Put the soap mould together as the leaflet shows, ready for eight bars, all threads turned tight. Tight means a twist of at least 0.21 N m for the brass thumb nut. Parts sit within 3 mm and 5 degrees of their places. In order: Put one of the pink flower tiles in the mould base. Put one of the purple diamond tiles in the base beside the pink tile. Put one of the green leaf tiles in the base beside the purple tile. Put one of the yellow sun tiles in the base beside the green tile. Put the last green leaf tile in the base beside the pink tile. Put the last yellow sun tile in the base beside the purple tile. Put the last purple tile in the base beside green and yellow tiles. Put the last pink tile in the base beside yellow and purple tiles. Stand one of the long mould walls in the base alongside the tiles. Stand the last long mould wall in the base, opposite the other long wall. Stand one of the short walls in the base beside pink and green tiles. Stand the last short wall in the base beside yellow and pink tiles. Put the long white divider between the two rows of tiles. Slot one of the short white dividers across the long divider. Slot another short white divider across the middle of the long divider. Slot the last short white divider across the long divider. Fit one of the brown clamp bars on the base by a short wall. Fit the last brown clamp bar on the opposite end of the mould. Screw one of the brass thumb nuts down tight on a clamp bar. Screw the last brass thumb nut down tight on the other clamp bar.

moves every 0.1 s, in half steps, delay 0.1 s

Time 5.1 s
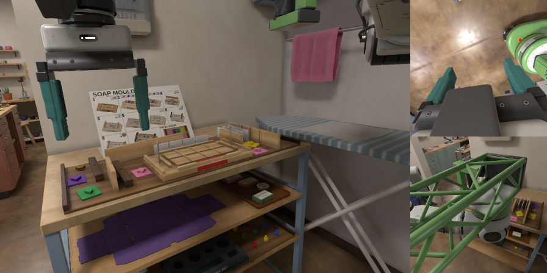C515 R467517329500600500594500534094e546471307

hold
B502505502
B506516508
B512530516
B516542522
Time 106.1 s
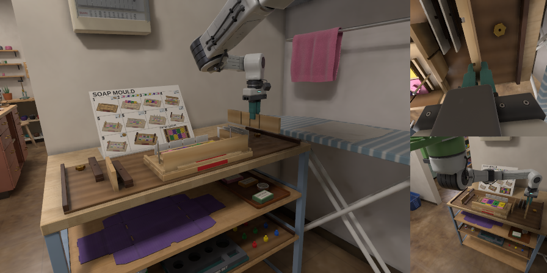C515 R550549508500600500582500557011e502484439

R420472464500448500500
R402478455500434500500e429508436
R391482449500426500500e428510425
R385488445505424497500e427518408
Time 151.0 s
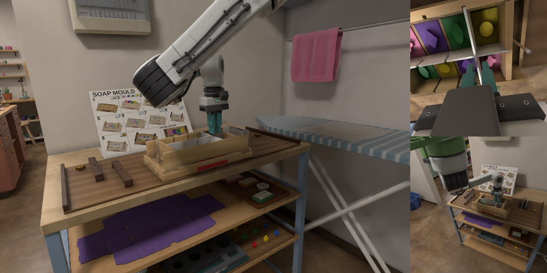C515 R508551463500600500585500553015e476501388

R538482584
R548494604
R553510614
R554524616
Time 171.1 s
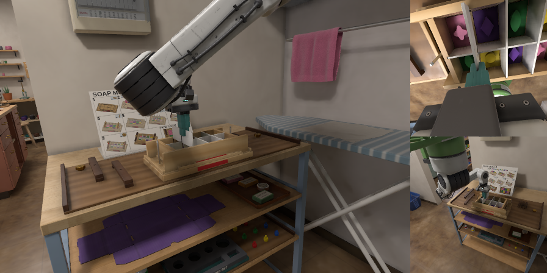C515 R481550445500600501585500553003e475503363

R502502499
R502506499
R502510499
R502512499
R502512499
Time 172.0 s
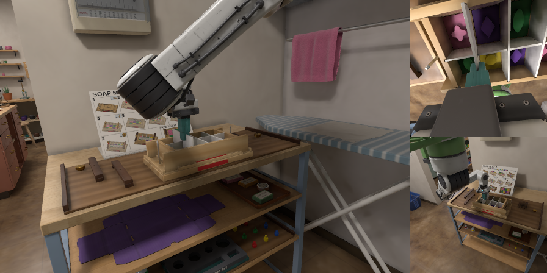C515 R481554445500600501585500553003e476505362

R502508499e498496501
R500506500
R500508500
R500500500
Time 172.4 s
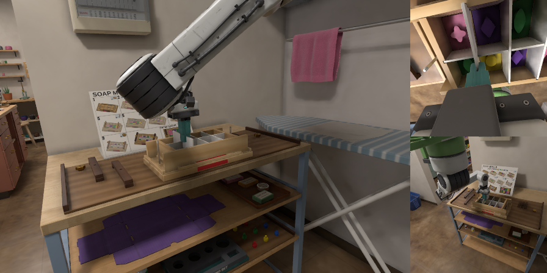C515 R481555445500600501585499553003e476504362

hold
hold
hold
hold
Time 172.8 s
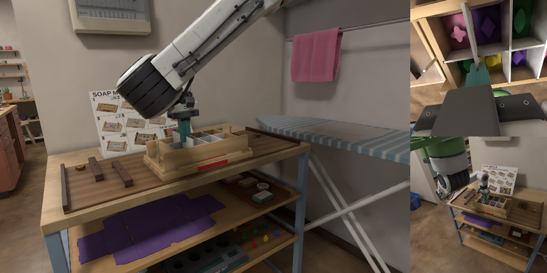C515 R481555445500600501585500553003e476504362

hold
R500494500
R500492500
R500494500498500501500
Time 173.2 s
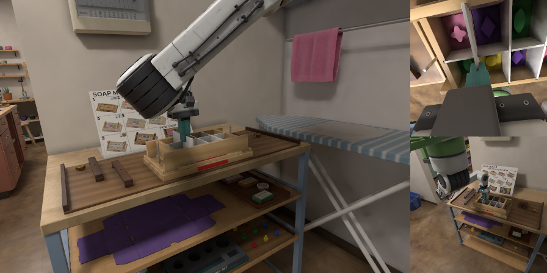C515 R481554445500600501585500553003e476504362

hold
hold
R499498498
hold
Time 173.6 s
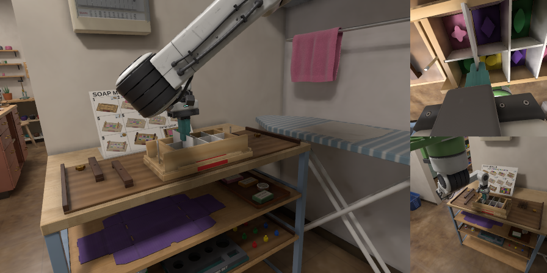C515 R481554445500600500585500553003e476504363

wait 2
R500502500
R500504500
R500506500
R500506500
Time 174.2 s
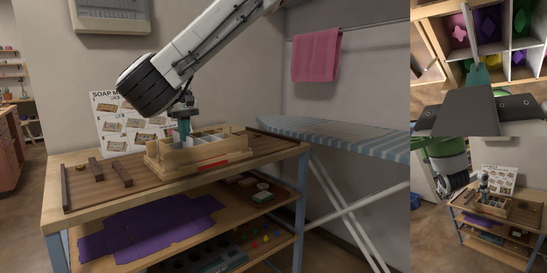C515 R481554445500600500585500553003e476504363

R502506499
R500500500
hold
hold
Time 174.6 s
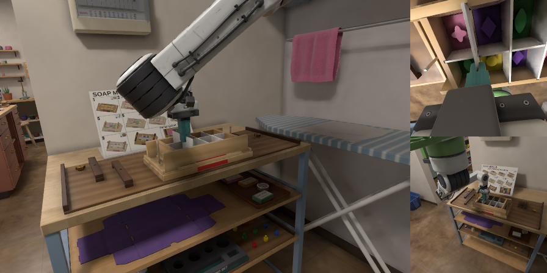C515 R481555445500600500585500553003e476504362

hold
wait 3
R502500499
R502502499
hold
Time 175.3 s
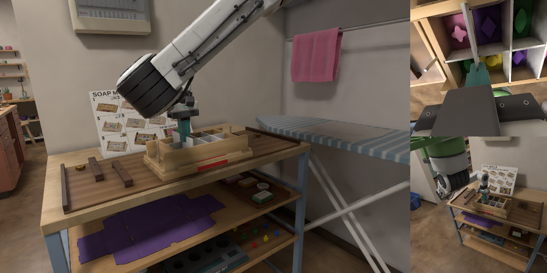C515 R481555445500600500584500553003e476504362

R500504500
hold
hold
R502504499
R500504500
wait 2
R503504501
hold
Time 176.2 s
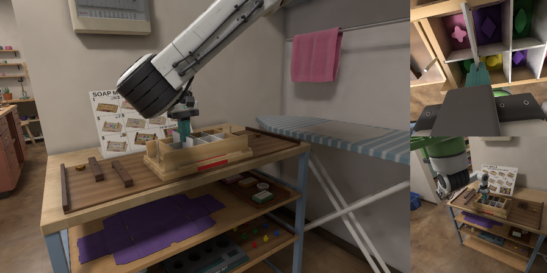C515 R481555445500600500584500554003e476504362

R504504498
hold
R499500498
R498502501
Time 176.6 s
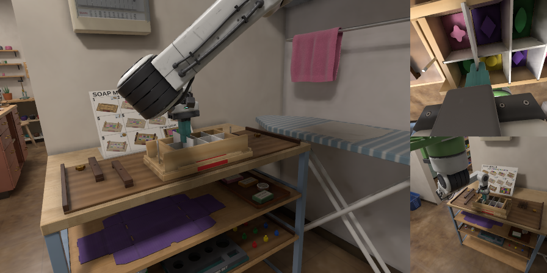C515 R481555445500600500585500553003e476504362

R500504500
hold
R500504500
R500504500
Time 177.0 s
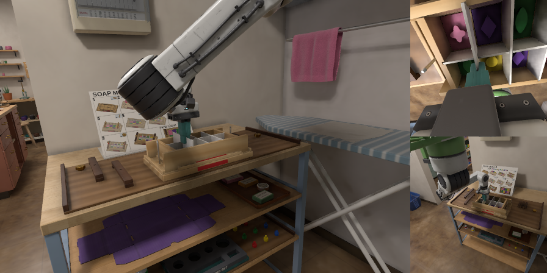C515 R481556445500600500585500553003e477505362

R500504500
R500504500
R500504500
R500504500
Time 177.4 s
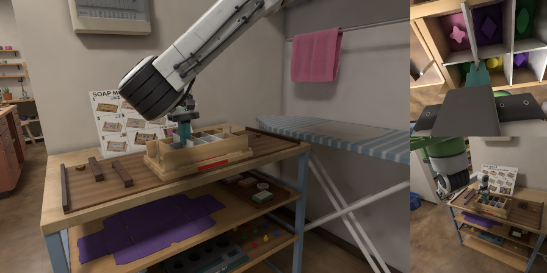C515 R481557445500600500585500553003e477505362

R500504500
R500504500
R502504499
R502504499
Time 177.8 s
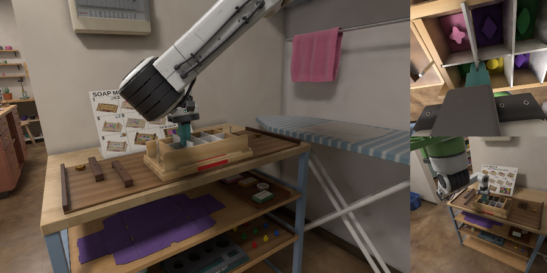C515 R481558445500600500585500553003e477505362

R500504500
R500504500
R500504500
R500504500
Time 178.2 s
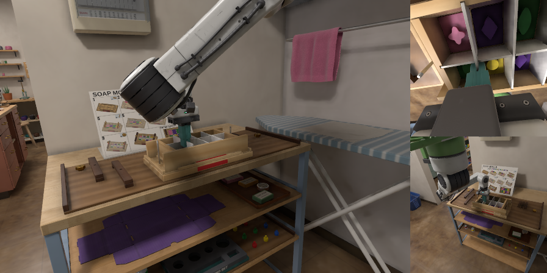C515 R481559445500600500585500553003e477506362

R500504500
R502504499
R500504500
R500504500
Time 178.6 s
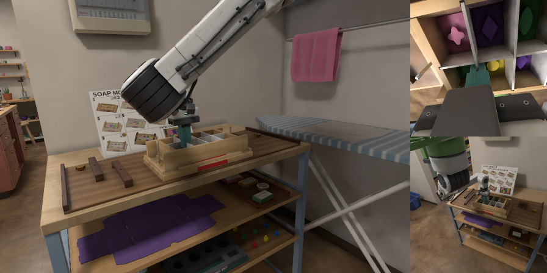C515 R481560445500600500585500553003e478506362

R500504500
R500504500
R500504500
hold
R502506499
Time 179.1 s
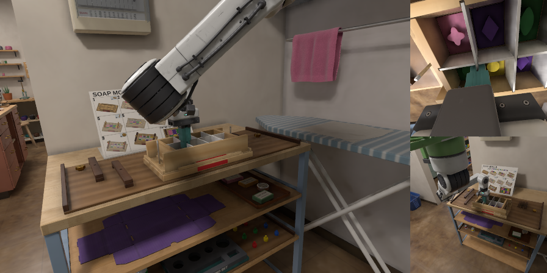C515 R481561445500600500585500553003e478506362

hold
hold
R500504500
R500504500499500498500
hold
R500500500500500500500
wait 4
R500500500500500500512
hold
hold
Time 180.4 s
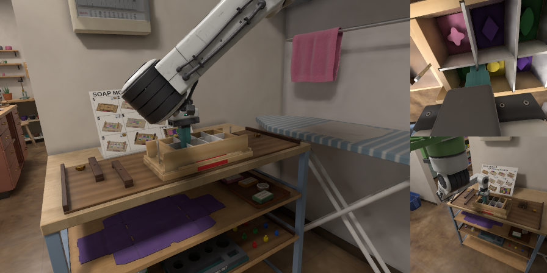C515 R481561445500600500585500553003e478507362

hold
hold
hold
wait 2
R502478499
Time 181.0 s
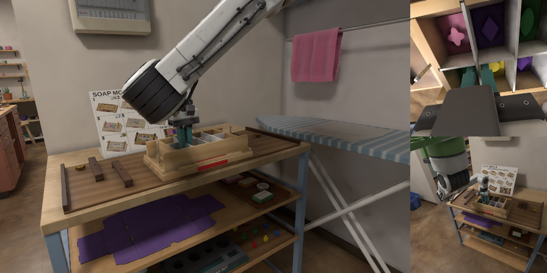C515 R481561445500600500585500553015e478507362

R500458500
R497446499
R489448496e478472501
R472452491e466452494
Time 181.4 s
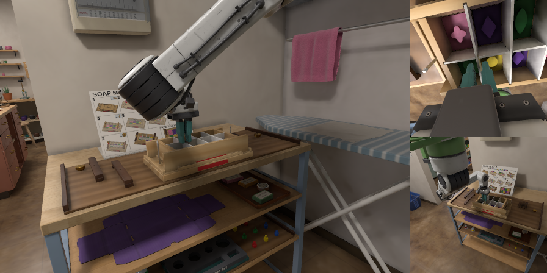C515 R481553445500600500585500553015e475503362

R453458484500500500524e466448485
R429468475e475458474
R409480469e484468470
R391498464e488474470
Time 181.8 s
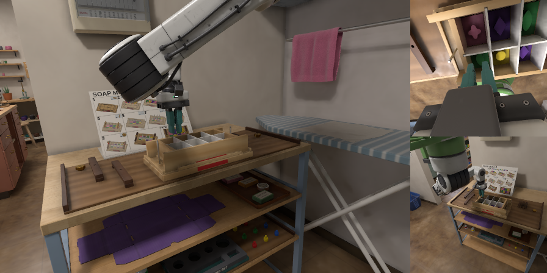C515 R469545441500600500585500553015e469494358

R383516461e494480472
R383542461e498490481
R388562463
R404580467499502503500
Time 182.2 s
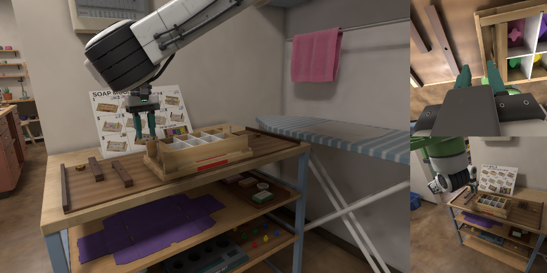C515 R445550433501600500585499553039e469491354

R424586473
R449576484
R469556490
R488530497
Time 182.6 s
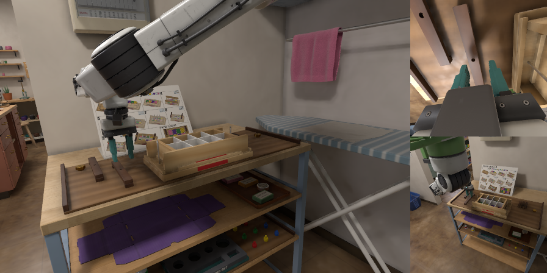C515 R430566428500600500585500553039e470495357

hold
hold
hold
hold
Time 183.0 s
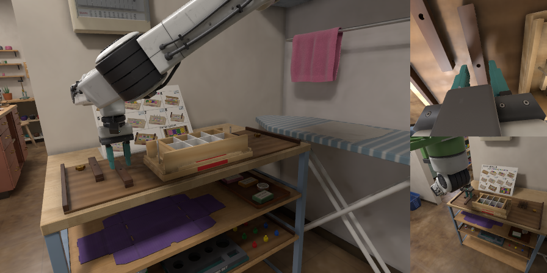C515 R429569428499600500585501553039e471495357

R500506500
R500514500
R500520500
R500522500499500498461
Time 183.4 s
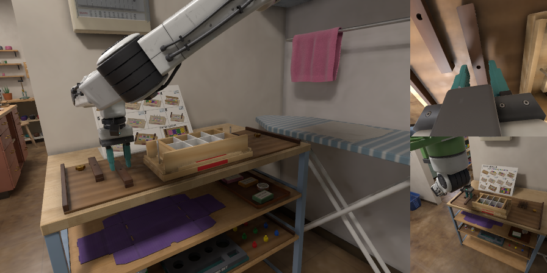C515 R429571428499600500585501553039e471496358

R500516500
R500510500
hold
hold
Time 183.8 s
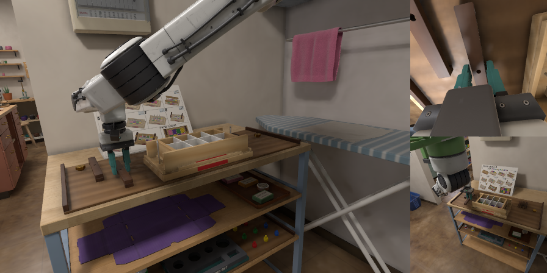C515 R429574428500600499585500553024e472497359

hold
hold
hold
R511470504e493488490
R521440508e489478481
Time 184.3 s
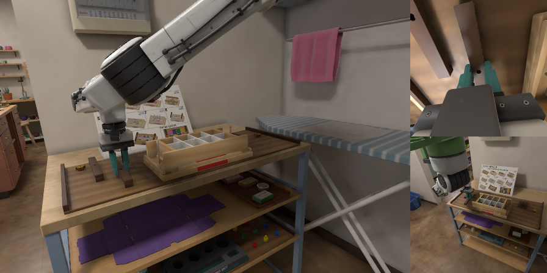C515 R430572428500600500585500553023e471497358

R541420512e489476476
R562416520e491480480
R582416526e493484485
R593424530
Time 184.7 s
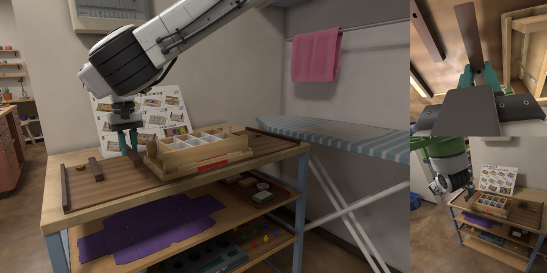C515 R442555432500600500585501553023e469492354

R589444530
R575468525
R551494516
R528510509
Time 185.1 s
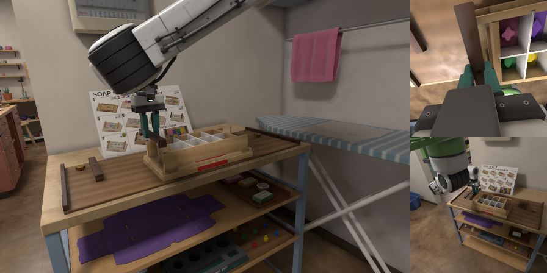C515 R457547437500600499585500553023e469493355

R513512505
R508508503
hold
hold
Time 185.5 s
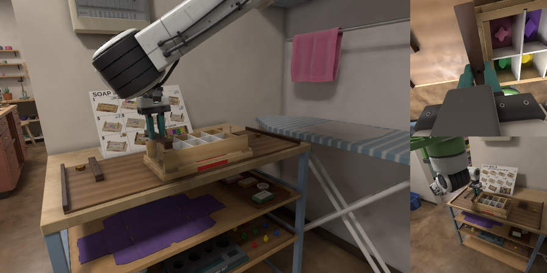C515 R459549438500600499585500553023e470494356

hold
R500500500
R500504500
R500508500
R500510500503500501500
R500510500505500502500
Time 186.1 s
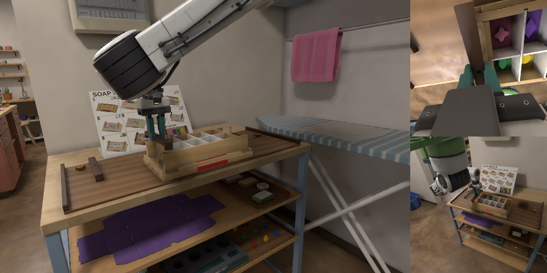C515 R459550438500600499585500553023e471495356

R502510499
R502510499501500502500
R500508500
R498506501
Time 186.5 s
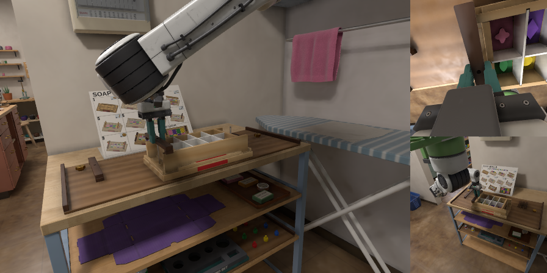C515 R459553438499600501585500553023e472497355

R500506500
R500508500497500499500
R500510500497500497500
R500512500e496496506
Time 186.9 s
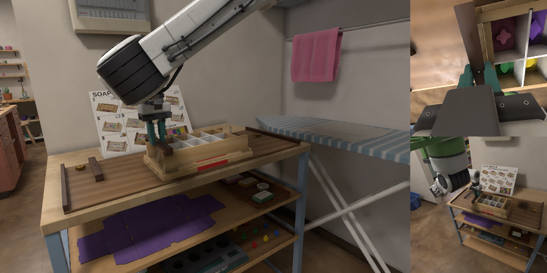C515 R459554438499600500585500553023e472497356

R502510499499500498500
R500504500
hold
hold
R500500500
